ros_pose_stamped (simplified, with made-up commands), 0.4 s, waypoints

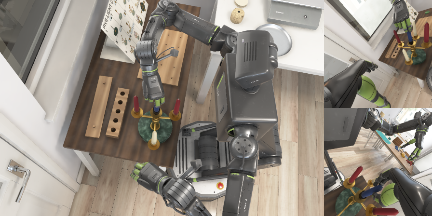R 353 -3 333, -1 3 -100, -28 96 3, 14, tips 14 31 124, 24 61 126, 6 59 126, -10 43 56, -22 42 51. L 361 324 399, 0 0 -100, -76 64 0, 96, tips 15 12 123, 21 -106 124, 4 -106 125, -13 -107 122, -28 -104 102. Base. Camera 382 533 1448, -4 -41 -91, -100 -1 5
right_pose: {position: {x: 0.3528, y: -0.0025, z: 0.3329}, orientation: {x: 0.140, y: -0.990, z: -0.015, w: 0.003}}
right_gripper: {position: 0.0142}
right_thumb: {thumb_x: 0.0144, thumb_y: 0.0311, thumb_z: 0.1239}
right_index: {index_x: 0.0244, index_y: 0.0613, index_z: 0.1255}
right_middle: {middle_x: 0.0060, middle_y: 0.0593, middle_z: 0.1255}
right_ring: {ring_x: -0.0100, ring_y: 0.0425, ring_z: 0.0558}
right_little: {little_x: -0.0220, little_y: 0.0420, little_z: 0.0507}
left_pose: {position: {x: 0.3613, y: 0.3244, z: 0.3992}, orientation: {x: 0.422, y: -0.907, z: 0.001, w: 0.000}}
left_gripper: {position: 0.0960}
left_thumb: {thumb_x: 0.0151, thumb_y: 0.0120, thumb_z: 0.1231}
left_index: {index_x: 0.0211, index_y: -0.1057, index_z: 0.1242}
left_middle: {middle_x: 0.0040, middle_y: -0.1062, middle_z: 0.1253}
left_ring: {ring_x: -0.0125, ring_y: -0.1069, ring_z: 0.1215}
left_little: {little_x: -0.0281, little_y: -0.1044, little_z: 0.1022}
base: {forward: 0.0000, left: 0.0000, turn_left: 0.000}

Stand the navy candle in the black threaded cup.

right_pose: {position: {x: 0.3443, y: -0.0209, z: 0.3994}, orientation: {x: 0.140, y: -0.990, z: -0.016, w: 0.002}}
right_gripper: {position: 0.0506}
right_thumb: {thumb_x: 0.0144, thumb_y: 0.0141, thumb_z: 0.1239}
right_index: {index_x: 0.0234, index_y: 0.0800, index_z: 0.1254}
right_middle: {middle_x: 0.0060, middle_y: 0.0798, middle_z: 0.1254}
right_ring: {ring_x: -0.0099, ring_y: 0.0404, ring_z: 0.0636}
right_little: {little_x: -0.0210, little_y: 0.0394, little_z: 0.0566}
left_pose: {position: {x: 0.3611, y: 0.3247, z: 0.3993}, orientation: {x: 0.422, y: -0.907, z: 0.001, w: 0.000}}
